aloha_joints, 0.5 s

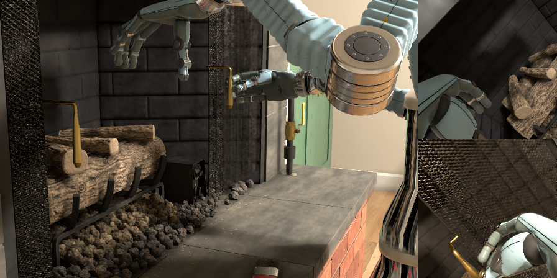R joints -2 0 5 115 14 -22 68, 561 -192 349, 65 73 -21, 75 -67 0, 35, tips 16 63 127, 25 115 127, 6 115 127, -11 116 122, -27 119 106. L joints 13 53 12 129 45 -73 14, 526 294 445, 12 9 -99, -97 22 -10, 108, tips 16 -23 126, 25 -155 127, 6 -155 127, -11 -156 122, -28 -156 103. Torso joints 297. Camera -17 1281 548, 40 -89 -21, -91 -40 0
[0.229, 0.934, 0.203, 2.256, 0.790, -1.272, 0.251, 1.00, 0.016, -0.023, 0.126, 0.025, -0.155, 0.127, 0.006, -0.155, 0.127, -0.011, -0.156, 0.122, -0.028, -0.156, 0.103, -0.041, 0.002, 0.084, 2.005, 0.243, -0.377, 1.192, 0.33, 0.016, 0.063, 0.127, 0.025, 0.115, 0.127, 0.006, 0.115, 0.127, -0.011, 0.116, 0.122, -0.027, 0.119, 0.106, 0.297]

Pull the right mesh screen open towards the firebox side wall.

[0.377, 0.819, -0.128, 2.259, 0.585, -1.117, 0.100, 1.00, 0.016, -0.023, 0.126, 0.025, -0.155, 0.127, 0.006, -0.155, 0.127, -0.011, -0.156, 0.122, -0.028, -0.156, 0.103, -0.005, -0.025, 0.070, 1.968, 0.178, -0.370, 1.222, 0.20, 0.016, 0.070, 0.128, 0.025, 0.106, 0.127, 0.006, 0.107, 0.127, -0.011, 0.108, 0.122, -0.028, 0.110, 0.106, 0.297]
